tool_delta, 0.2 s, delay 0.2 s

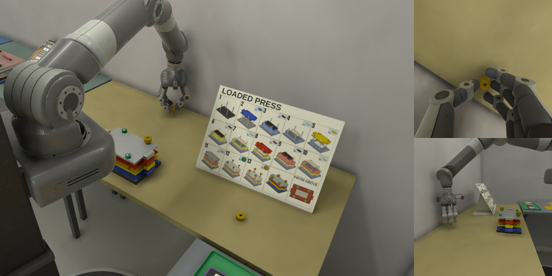R -95 748 1273, -1 100 0, -100 -1 -8, 21, tips 0 -19 175, 30 13 176, 0 26 179, -30 13 176. Base. Camera 794, 4 58 81, 100 -7 0

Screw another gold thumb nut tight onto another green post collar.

R504503485500500498485t500504499i500502501m500487496r500502501 B500500500
